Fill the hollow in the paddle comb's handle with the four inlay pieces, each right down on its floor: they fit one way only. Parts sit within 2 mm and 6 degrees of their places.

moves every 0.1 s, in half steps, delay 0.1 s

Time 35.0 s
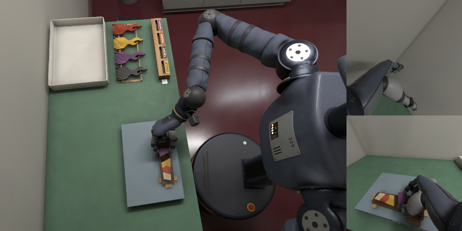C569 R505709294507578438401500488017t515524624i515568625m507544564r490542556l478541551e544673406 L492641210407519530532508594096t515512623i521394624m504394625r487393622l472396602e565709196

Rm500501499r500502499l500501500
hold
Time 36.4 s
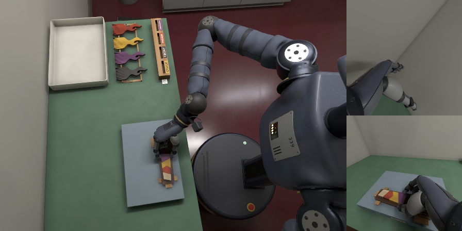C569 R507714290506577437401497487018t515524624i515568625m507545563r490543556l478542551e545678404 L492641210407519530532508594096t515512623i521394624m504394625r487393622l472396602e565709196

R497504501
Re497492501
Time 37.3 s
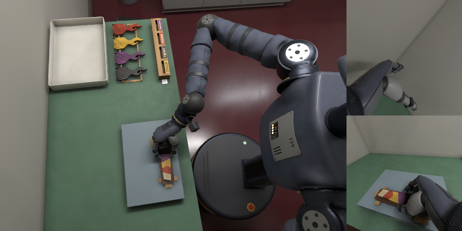C569 R506714290509577437401501487019t515522625i515568625m507545563r490543556l478542551e543676403 L492641210407519530532508594096t515512623i521394624m504394625r487393622l472396602e565709196

Rt500497500i500504500
Rt500494500i500508500m500499502r500499502l500499501
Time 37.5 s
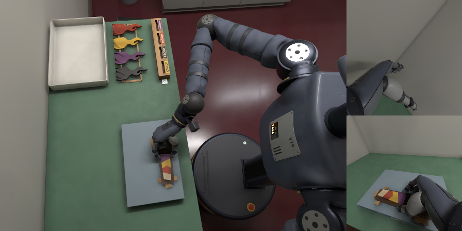C569 R506714290509577437401500487021t515521625i515569625m507545563r490543556l478542551e543676403 L492641210407519530532508594096t515512623i521394624m504394625r487393622l472396602e565709196

Rt500490500i499515500m500498506r500498504l501498503
Rt500492500i499516500m500498507r500496505l501497504
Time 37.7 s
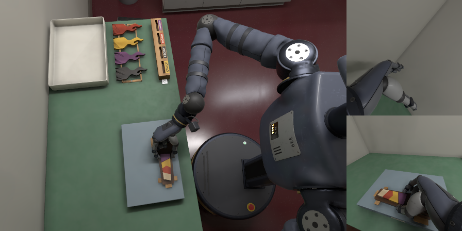C569 R506714290509577437401501487026t515518625i515573625m507545564r490543557l478541552e543676403 L492641210407519530532508594096t515512623i521394624m504394625r487393622l472396602e565709196

Rt500496500i500507500m500499507r500498506l501499505
R502480501i500499500m500500505r500499503
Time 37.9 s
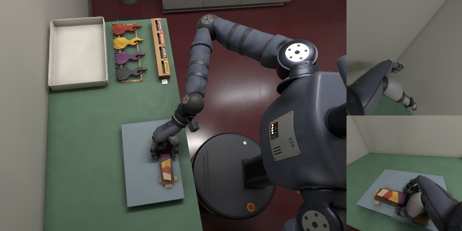C569 R506714290509577437401501487037t515512625i515584625m507543569r490540560l479539554e543676403 L492641210407519530532508594096t515512623i521394624m504394625r487393622l472396602e565709196

R504458501m500501504r500500502l500499503
R512432508i500498500r500500502l500500502
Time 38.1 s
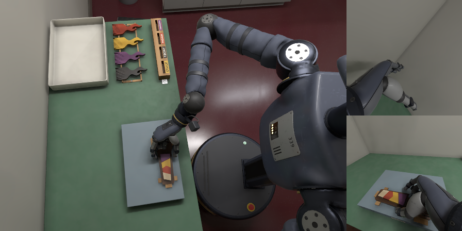C569 R507712291509577437401501487036t515512625i515583625m507543572r490540563l479539557e543675404 L492641210407519530532508594096t515512623i521394624m504394625r487393622l472396602e565709196

R524416517l500500502
R542418527r500500502e509448529
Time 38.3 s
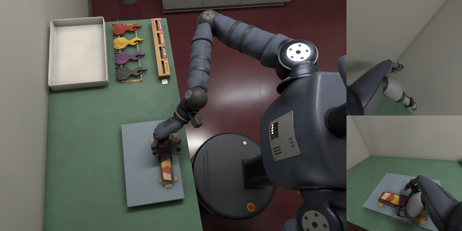C569 R508704292509577437401501487036t515512625i515582625m507544574r490540564l478539558e543672405 L492641210407519530532508594096t515512623i521394624m504394625r487393622l472396602e565709196

R555430536r500500502e521452537
R555454536e529468538
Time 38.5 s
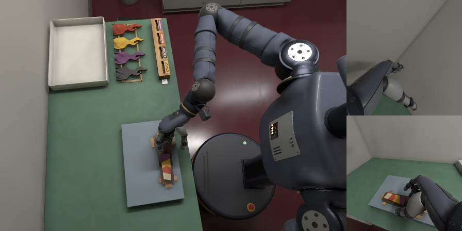C569 R513695295508577437401500487036t515512625i515582625m507544574r490540565l478539559e543667408 L492641210407519530532508594096t515512623i521394624m504394625r487393622l472396602e565709196

R547476529
R528492516
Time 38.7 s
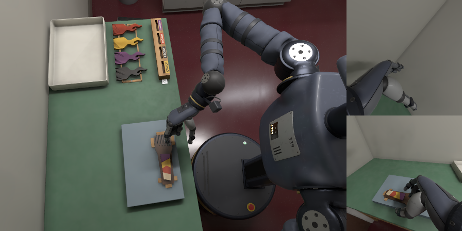C569 R519691299508577437401500487036t515512625i515582625m507544574r490540566l478539559e547663412 L492641210407519530532508594096t515512623i521394624m504394625r487393622l472396602e565709196

R511498506
hold
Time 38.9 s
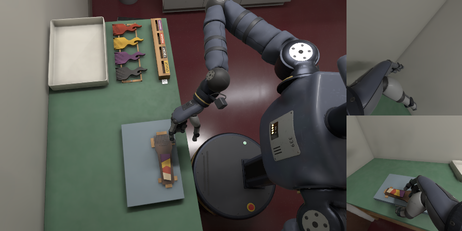C569 R521691300508577437401500487036t515512625i515582625m507544574r490540566l478539559e549662414 L492641210407519530532508594096t515512623i521394624m504394625r487393622l472396602e565709196

hold
hold
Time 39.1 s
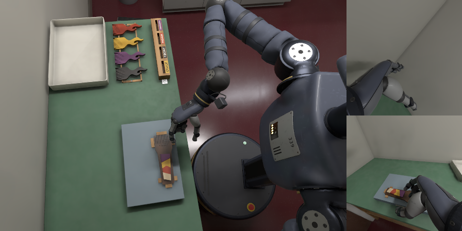C569 R521691300509577437401501487036t515512625i515582625m507544574r490540566l478539559e549662414 L492641210407519530532508594096t515512623i521394624m504394625r487393622l472396602e565709196

hold
hold
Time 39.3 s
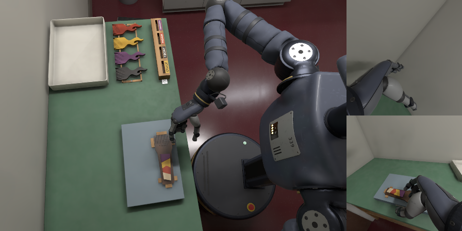C569 R521690300509577437401501487036t515512625i515582625m507544574r490540566l478539559e549662414 L492641210407519530532508594096t515512623i521394624m504394625r487393622l472396602e565709196

hold
hold
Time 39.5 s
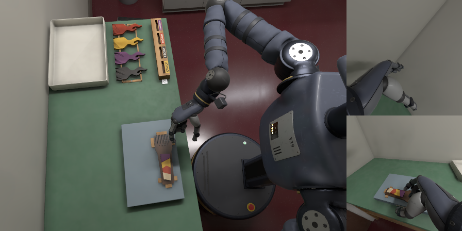C569 R521690300509577437401501487036t515512625i515582625m507544574r490540566l478539559e549662414 L492641210407519530532508594096t515512623i521394624m504394625r487393622l472396602e565709196

hold
hold
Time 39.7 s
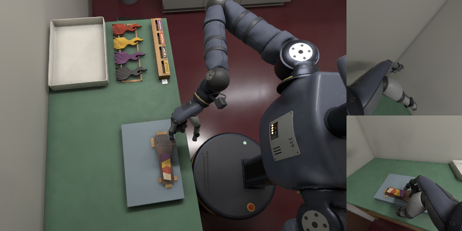C569 R521690300509577437401501487036t515512625i515582625m507544574r490540566l478539559e549662414 L492641210407519530532508594096t515512623i521394624m504394625r487393622l472396602e565709196

done
